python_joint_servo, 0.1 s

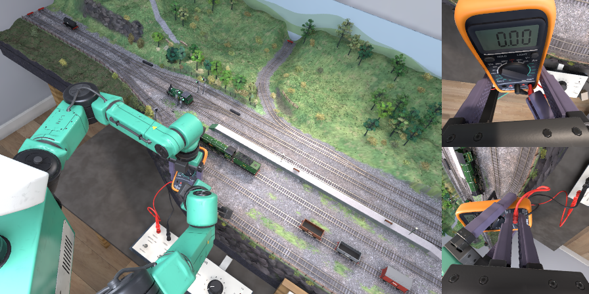R joints 125 -10 -142 89 36 23 33, 415 244 136, -2 69 -73, -61 -58 -54, 8. L joints 67 77 -63 126 88 -96 -73, 408 286 106, 0 0 -100, 86 -51 0, 69. Torso joints 819. Camera 339 -249 936, 18 61 -77, 98 -18 9
right.servo_j([2.183, -0.179, -2.470, 1.552, 0.622, 0.399, 0.568])
right.gripper.move(0.008)
left.servo_j([1.176, 1.338, -1.106, 2.191, 1.542, -1.683, -1.271])
left.gripper.move(0.069)
torso.move(0.819)

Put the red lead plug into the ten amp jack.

right.servo_j([2.204, -0.112, -2.433, 1.632, 0.604, 0.351, 0.623])
right.gripper.move(0.000)
left.servo_j([1.176, 1.337, -1.107, 2.192, 1.539, -1.685, -1.267])
left.gripper.move(0.060)
